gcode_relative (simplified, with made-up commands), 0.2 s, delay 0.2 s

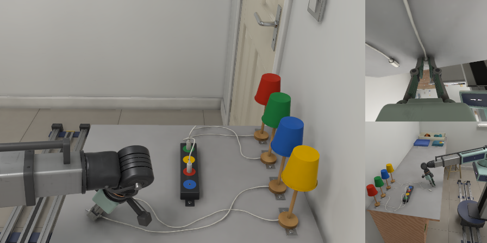R 572 263 19, -49 24 -84, -43 -90 0, 13. Camera 779 -328 692, 0 83 -56, 100 1 1

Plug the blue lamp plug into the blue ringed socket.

G91 G1 X11.9 Y5.1 Z22.4 A-3.1 B-6.5 C1.5 S0.0
